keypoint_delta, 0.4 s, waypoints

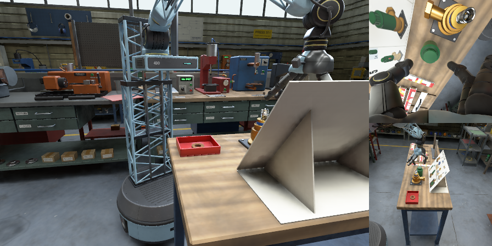R 413 123 616, 0 100 0, -46 0 89, 86, tips 0 -56 176, 30 125 157, 0 53 178, -30 124 158. Camera 287, 0 29 96, 100 0 0

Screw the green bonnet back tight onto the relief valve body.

R503596499503500497497500504t500500500i500500500m500500500r500501500
